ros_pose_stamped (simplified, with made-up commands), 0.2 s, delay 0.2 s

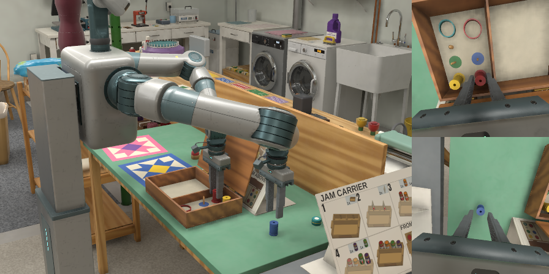R 499 -370 90, 0 0 -100, 0 100 0, 43. L 451 -69 44, 0 1 -100, 0 100 1, 37. Base. Camera -477 -1597 913, 47 81 -34, 87 -50 0
right_pose: {position: {x: 0.4990, y: -0.3702, z: 0.0895}, orientation: {x: 0.001, y: 1.000, z: 0.000, w: 0.001}}
right_gripper: {position: 0.0430}
left_pose: {position: {x: 0.4510, y: -0.0693, z: 0.0445}, orientation: {x: 0.000, y: 1.000, z: 0.003, w: 0.002}}
left_gripper: {position: 0.0370}
base: {forward: 0.0000, left: 0.0000, turn_left: 0.000}

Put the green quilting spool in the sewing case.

right_pose: {position: {x: 0.4990, y: -0.3703, z: 0.0895}, orientation: {x: 0.001, y: 1.000, z: 0.000, w: 0.001}}
left_pose: {position: {x: 0.4517, y: -0.0692, z: 0.0564}, orientation: {x: 0.000, y: 1.000, z: 0.003, w: 0.001}}
left_gripper: {position: 0.0400}
base: {forward: -0.0001, left: 0.0000, turn_left: 0.000}
